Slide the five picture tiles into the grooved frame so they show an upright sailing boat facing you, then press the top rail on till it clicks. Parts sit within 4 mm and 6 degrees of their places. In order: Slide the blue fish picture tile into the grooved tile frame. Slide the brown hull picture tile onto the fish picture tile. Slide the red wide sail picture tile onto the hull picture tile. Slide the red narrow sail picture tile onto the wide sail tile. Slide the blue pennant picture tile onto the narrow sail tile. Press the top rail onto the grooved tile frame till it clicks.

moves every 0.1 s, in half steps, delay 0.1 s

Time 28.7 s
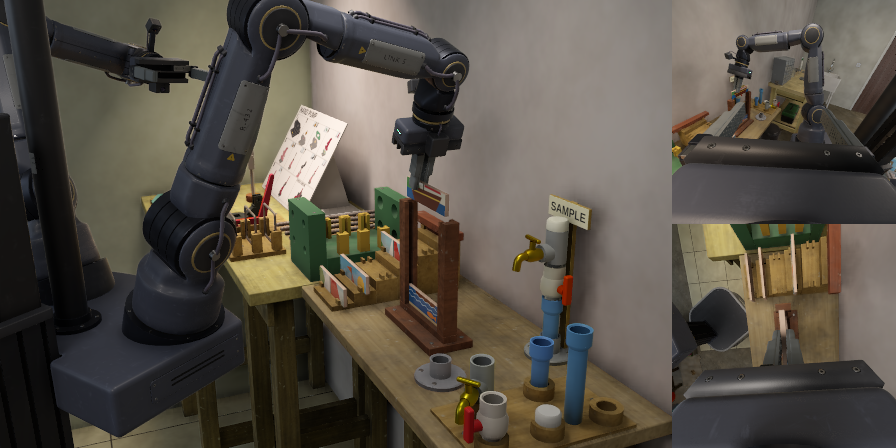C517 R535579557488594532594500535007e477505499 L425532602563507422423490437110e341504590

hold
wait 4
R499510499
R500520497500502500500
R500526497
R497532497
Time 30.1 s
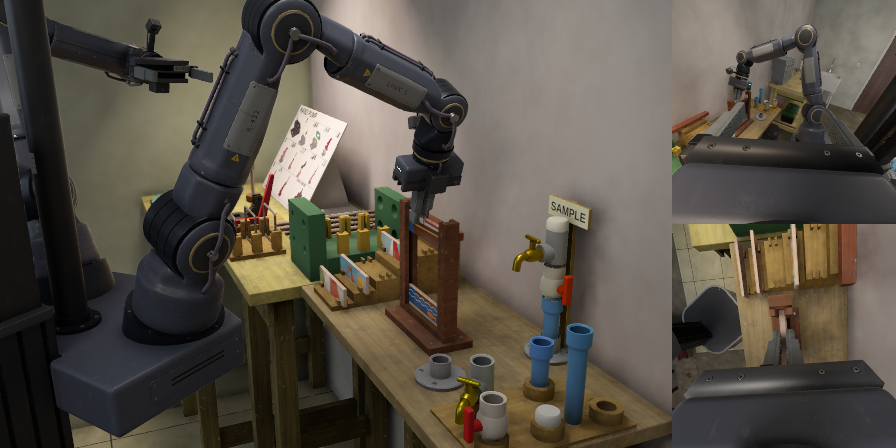C517 R535598557488594532594500535007e481506503 L425532602563507422423490437110e341504590

R499586499
R499580499e535522516
R499576499
R499558499
R499540499
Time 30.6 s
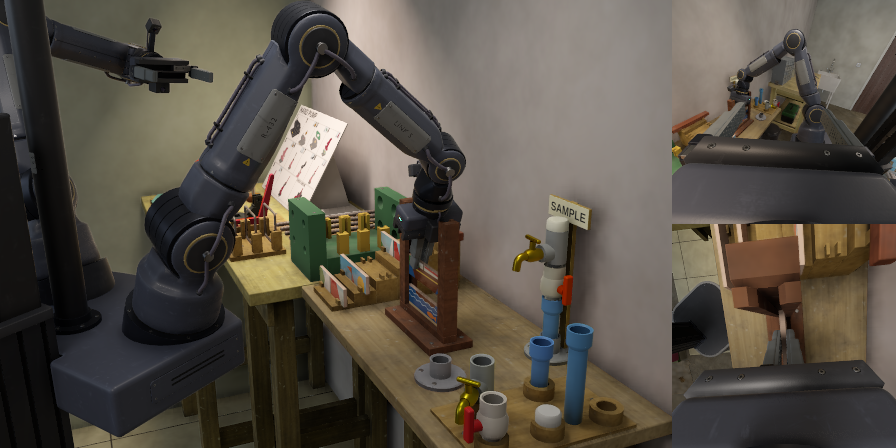C517 R535619557488594532594501535007e490512508 L425532602563507422423490437110e341504590

R499520499
R497512497500500500515
hold
hold
hold
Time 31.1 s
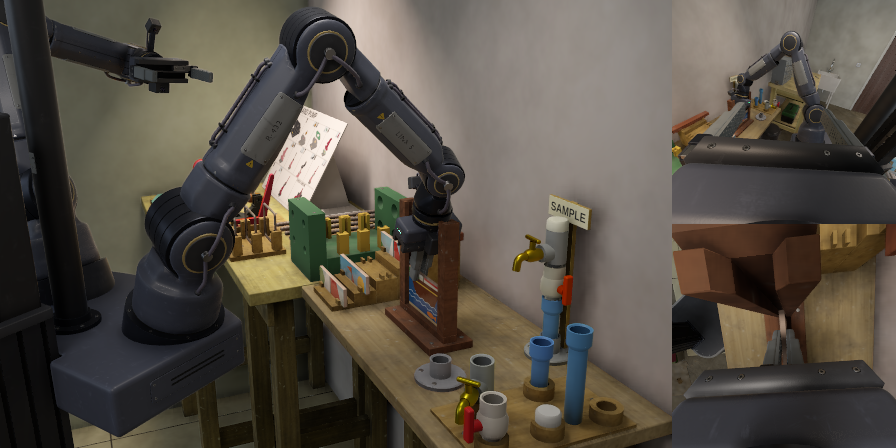C517 R535623557488594532594500535007e493514510 L425532602563507422423490437110e341504590

hold
hold
hold
hold
R500484500
R500464500
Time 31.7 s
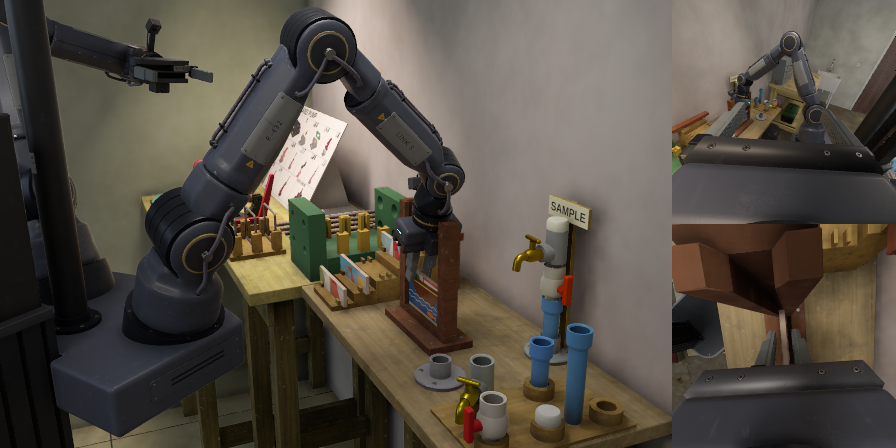C517 R535623557488594532594501535022e493514510 L425532602563507422423490437110e341504590

R499434499
R497414500
R497396500
R497394500
R493392504
